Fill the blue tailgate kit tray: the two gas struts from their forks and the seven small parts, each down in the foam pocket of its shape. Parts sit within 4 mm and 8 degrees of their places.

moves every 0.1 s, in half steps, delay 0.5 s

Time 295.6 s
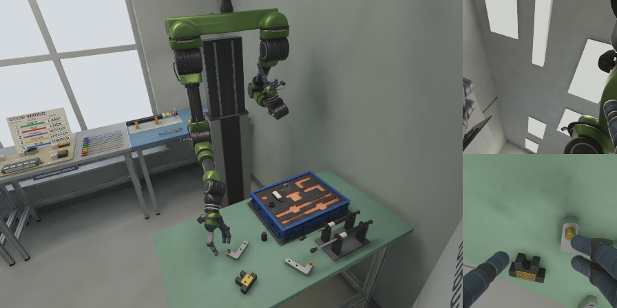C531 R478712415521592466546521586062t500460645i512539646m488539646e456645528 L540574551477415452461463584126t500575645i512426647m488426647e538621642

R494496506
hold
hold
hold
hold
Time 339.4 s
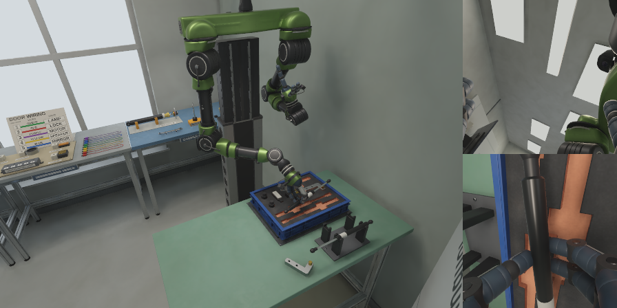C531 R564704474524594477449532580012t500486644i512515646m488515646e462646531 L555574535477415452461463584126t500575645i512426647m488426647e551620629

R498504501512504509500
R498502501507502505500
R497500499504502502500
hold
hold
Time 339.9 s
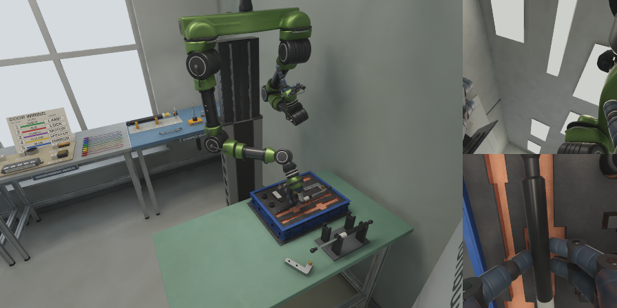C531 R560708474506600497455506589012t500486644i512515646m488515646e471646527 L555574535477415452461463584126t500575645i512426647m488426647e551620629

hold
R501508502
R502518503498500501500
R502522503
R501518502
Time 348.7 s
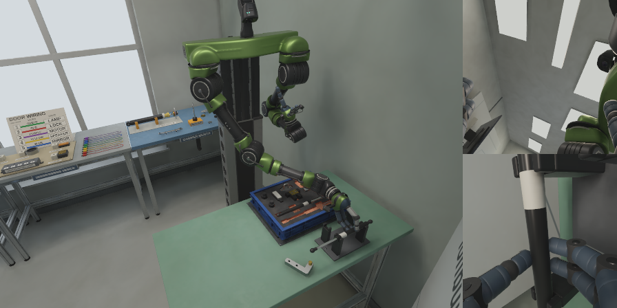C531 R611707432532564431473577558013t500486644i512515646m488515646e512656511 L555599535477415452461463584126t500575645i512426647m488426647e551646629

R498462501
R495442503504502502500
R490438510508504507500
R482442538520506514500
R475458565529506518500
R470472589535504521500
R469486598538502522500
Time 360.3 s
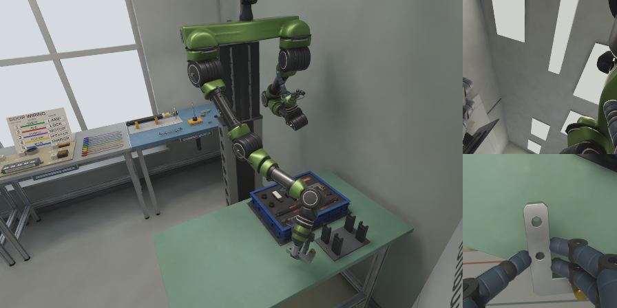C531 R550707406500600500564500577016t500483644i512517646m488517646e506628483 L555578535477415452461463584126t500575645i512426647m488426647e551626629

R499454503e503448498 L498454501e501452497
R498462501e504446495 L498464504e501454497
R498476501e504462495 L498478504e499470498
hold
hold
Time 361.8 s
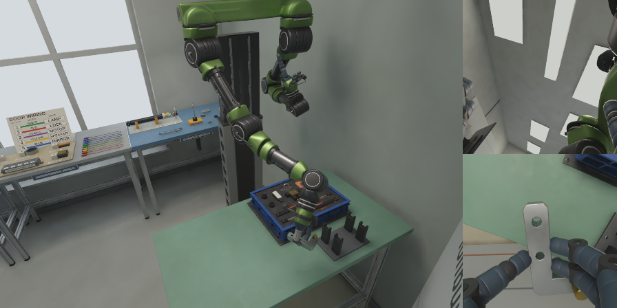C531 R551691408500600497560502580016t500483644i512517646m488517646e505612486 L555562535477415452461463584126t500575645i512426647m488426647e550608629

R521508548478460498500
R521506548478460498500
R519504549478462498500
R518502552478462498500
R516502553478460498500
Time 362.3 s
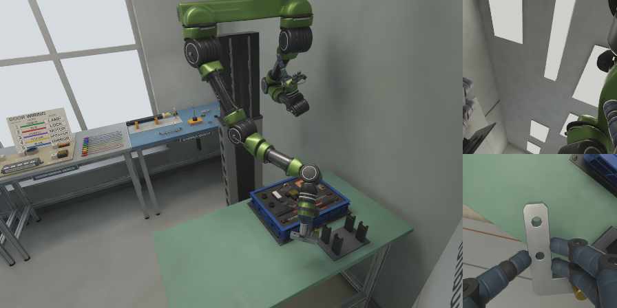C531 R557694417502598481534518593016t500483644i512516646m488516646e499622500 L555561535477415452461463584126t500575645i512426647m488426647e550608629

R516500553478460498500
R516500553481460499500
R518500552481460499500
R518500552481458499500
R519498554481458499500
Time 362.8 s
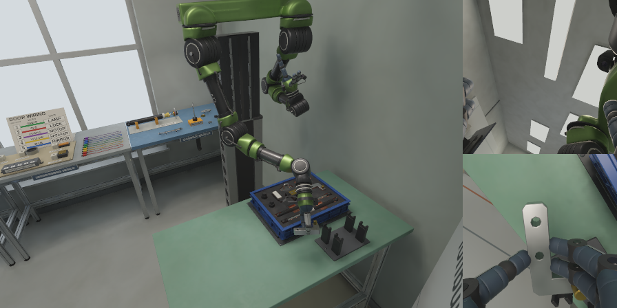C531 R561695426510594467507532594016t500483644i512516646m488516646e489629513 L555561535477415452461463584126t500575645i512426647m488426647e550608629

R519498554483458498500
R518498552483458498500
R520498551484458500500
R520498551486458499500
R522496550486458499500
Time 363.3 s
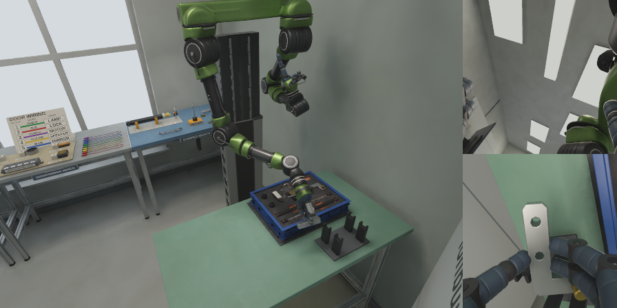C531 R566695438522588458478546586016t500483644i512516646m488516646e478633522 L555561535477415452461463584126t500575645i512426647m488426647e550608629

R521498553487458501500
R523496552487456501500
R523496552488456500500
R520496551489456501500
R520496551489456501500
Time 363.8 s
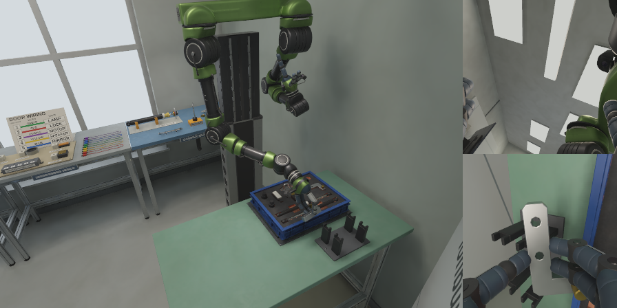C531 R571695450536583457452556567016t500483644i512516646m488516646e470634527 L555561535477415452461463584126t500575645i512426647m488426647e550608629

R522494550489456501500
R520494551489456501500
R520496551490456503500
R520496551490456503500
R519494549490456503500
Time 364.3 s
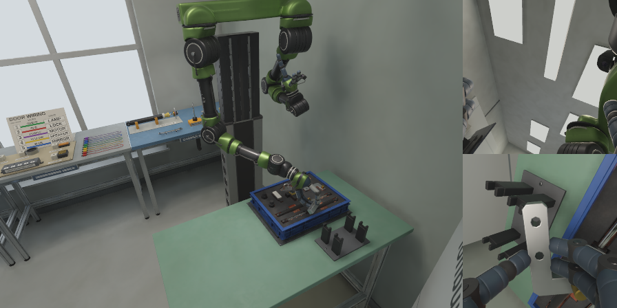C531 R577694462549579463432561541016t500483644i512516646m488516646e466634530 L555561535477415452461463584126t500575645i512426647m488426647e550608629

R517494550490458503500
R517494550490458506500
R515496551491458508500
R514496549491456508500
R512496549489456509500
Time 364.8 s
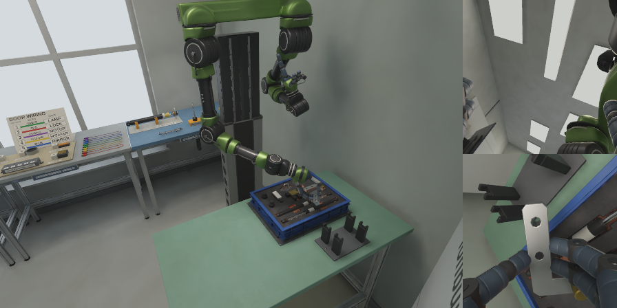C531 R582693474558578475422561510016t500483644i512516646m488516646e465634530 L555561535477415452461463584126t500575645i512426647m488426647e550608629

R512496549489456509500
R511498547490458510500
R509500548490458510500
R506500547488458511500
R504500548488458511500
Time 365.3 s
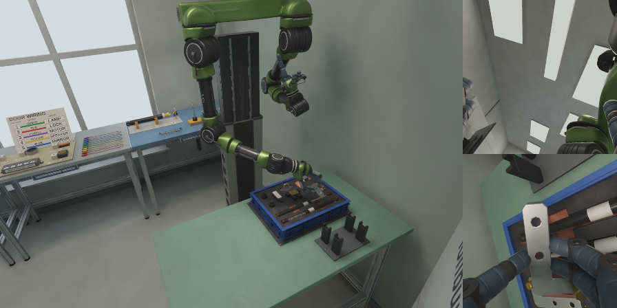C531 R586692486560579489421557478016t500483644i512516646m488516646e467634529 L555561535477415452461463584126t500575645i512426647m488426647e550608629

R502502547489458513500
R502502547489458513500
R501504546489460513500
R498506545487460514500
R497508543487460514500
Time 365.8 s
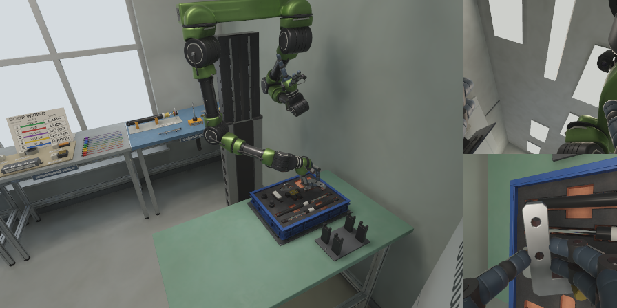C531 R588693497555583500429547447016t500483644i512516646m488516646e472634527 L555561535477415452461463584126t500575645i512426647m488426647e550608629

R494510542487458514500
R493512541489458513500
R492512542489458513500
R491512540487460514500
R490514538487460514500
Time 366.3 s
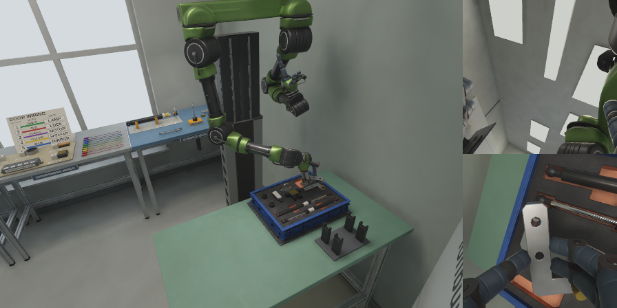C531 R588694509543590508449532420016t500483644i512516646m488516646e478633524 L555561535477415452461463584126t500575645i512426647m488426647e550608629

R490514535487460514500
R490514535487460514500
R491512533486458512500
R492512530487458514500
R493512527487460514500
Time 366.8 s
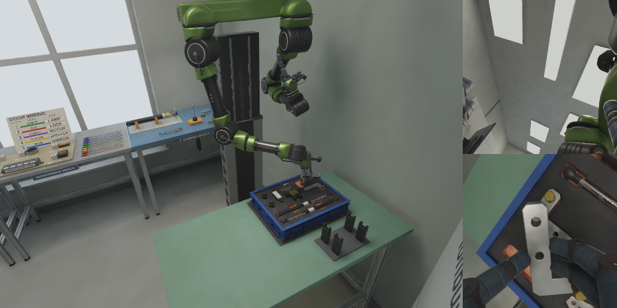C531 R586698517532594511472520406016t500483644i512516646m488516646e485632523 L555561535477415452461463584126t500575645i512426647m488426647e550608629

R493512525487460514500
R491512521486460512500
R494512517486460512500
R494512513488464511500
R494510510490468510500
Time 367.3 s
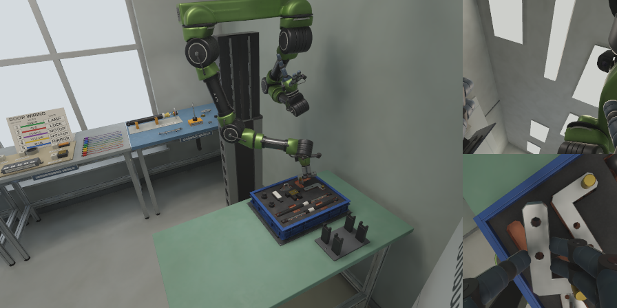C531 R584701525518598509502509400016t500483644i512516646m488516646e494629523 L555561535477415452461463584126t500575645i512426647m488426647e550608629

R494508506492476509500
R495506503494484506500
R496504500495490503500
R497502502497492502500
hold
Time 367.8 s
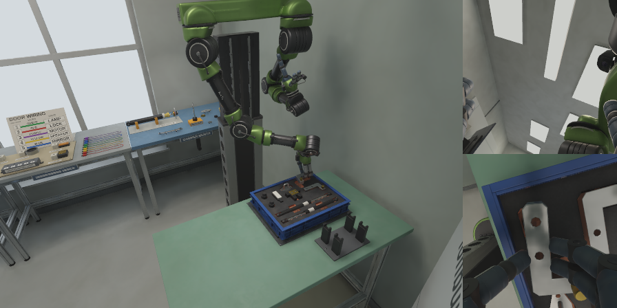C531 R583705528507600502532500405016t500483644i512516646m488516646e504625524 L556561535477415452461463584126t500575645i512426647m488426647e550608629

hold
hold
hold
hold
hold
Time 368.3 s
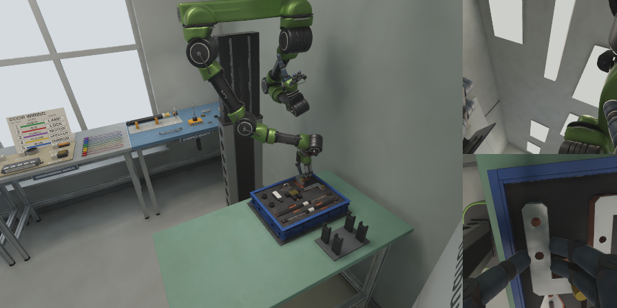C531 R582706529503600498543497410016t500483644i512516646m488516646e507624525 L555561535477415452461463584126t500575645i512426647m488426647e550608629

R497498499
R496498498
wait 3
R497510502499500503500
R497520502499500505500
R497522502
R497518502499502503500
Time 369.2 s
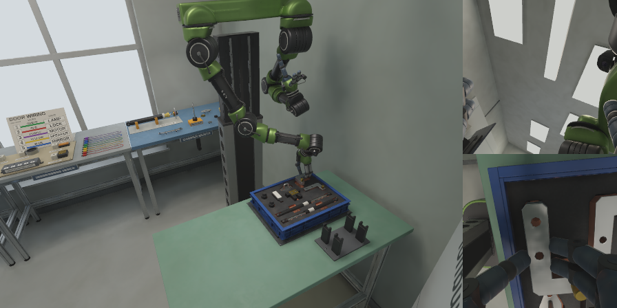C531 R582706529502600498543498410016t500483644i512516646m488516646e507624525 L556561535477415452461463584126t500575645i512426647m488426647e550608629

R496514500
R497514499t500512496i500488496m500488496
Rt500504499i500496499m500496499
Rt500499500i500501500m500501500
R498500501t500498500i500502500m500502500
Rt500498500i500502500 L497500499
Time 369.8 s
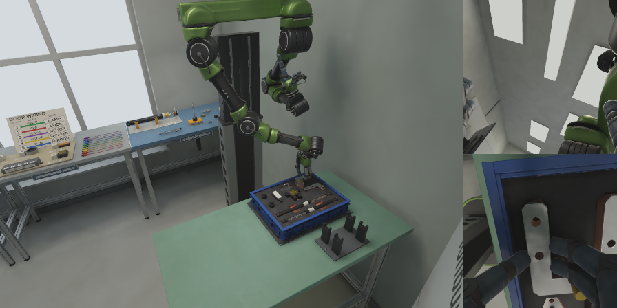C531 R582710529499600498543498410016t500483644i512516646m488516646e510622524 L556561535477415452461463584126t500575645i512426647m488426647e550608629

hold
Rt500498500
hold
hold
R498482501499498498500t500497501i500501500
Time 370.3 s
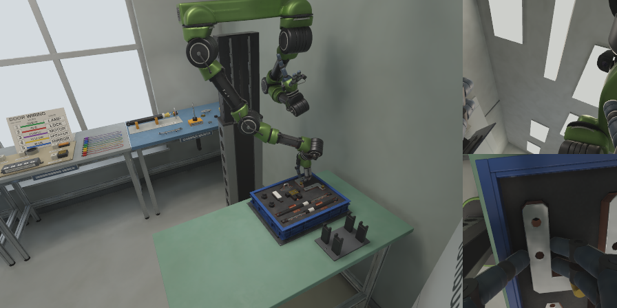C531 R582712529499600498542498409020t500481644i512518646m488519646e511622524 L555561535477415452461463584126t500575645i512426647m488426647e550608629

R498466501499498494500t500494501i500505500m500504500
R493458499496498484500t500485501i500514500m500514500
R483460498490500471500t500478501i500521500m500522500
R467466494485500462500t500473500i500526500m500527500
R453468490483500459500t500472500i500528500m500529500
R442468492481500458500t500472500i500526500m500527500
R440462495479500459500t500478501i500527500m500527500
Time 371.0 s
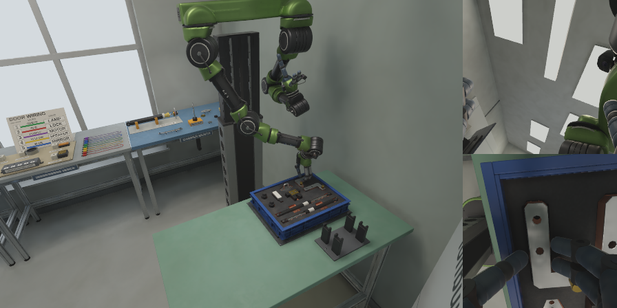C531 R582707529504600497543495410031t500475645i512523646m488523646e506624525 L556562535477415452461463584126t500575645i512426647m488426647e550608629

R443450505475500461500
R448438514474500462500t500491499
R453426522472500463500i500503500
R458420527470500464500
R465420524472498467500
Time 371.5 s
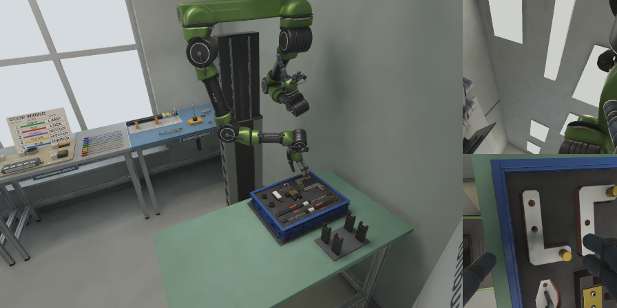C531 R574700527530594486539474412104t500438646i512559647m488559647e475633529 L555561535477415452461463584126t500575645i512426647m488426647e550608629

R471430521477498472500t500499500
R478446515484500479500
R485462511489500485500
R494478506
hold
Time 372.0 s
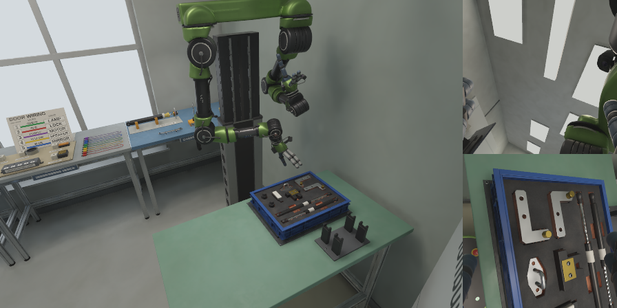C531 R564684531556576467527446420126t500425645i512574647m488574647e450633529 L555561535477415452461463584126t500575645i512426647m488426647e550608629

R500498500499500498500
hold
hold
hold
hold
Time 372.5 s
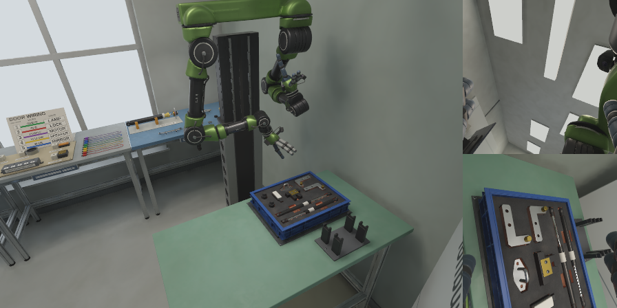C531 R560674534565565460520435427126t500425645i512574647m488574647e443631526 L555561535477415452461463584126t500575645i512426647m488426647e550608629

hold
hold
hold
hold
hold
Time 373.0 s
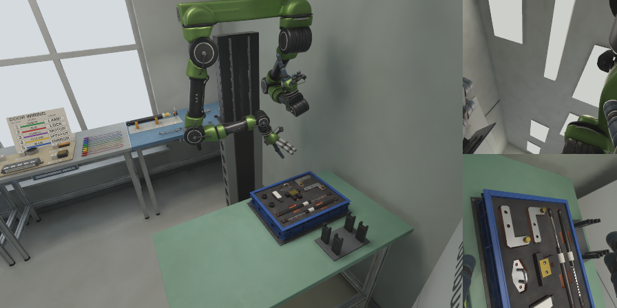C531 R560674534565564460520435427126t500425645i512574647m488574647e443631526 L555561535477415452461463584126t500575645i512426647m488426647e550608629

hold
hold
hold
hold
hold
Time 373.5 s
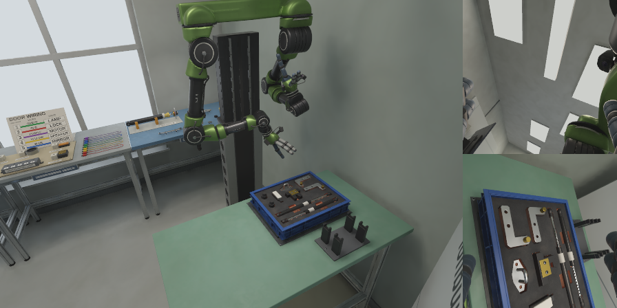C531 R560674534565564460520435427126t500425645i512574647m488574647e443631526 L555561535477415452461463584126t500575645i512426647m488426647e550608629

done
